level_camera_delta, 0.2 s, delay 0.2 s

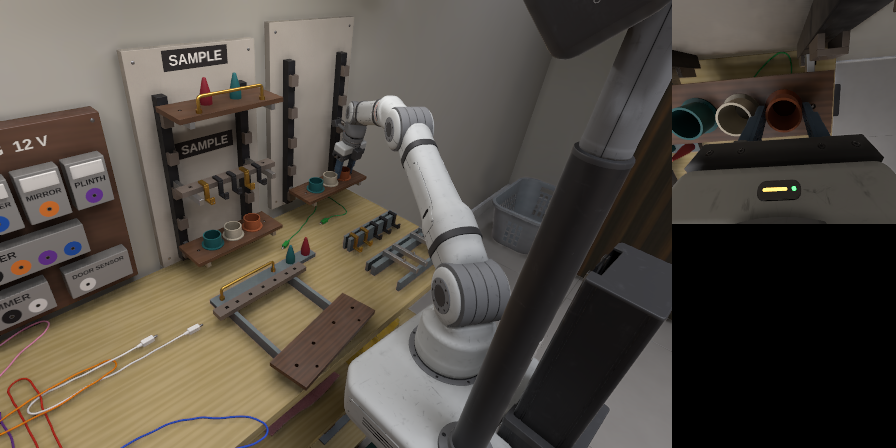R 74 647 1296, -14 98 13, 69 0 73, 52. Base. Camera 793, 4 55 83, 100 -8 0

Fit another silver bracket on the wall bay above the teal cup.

R503480497 B500500500
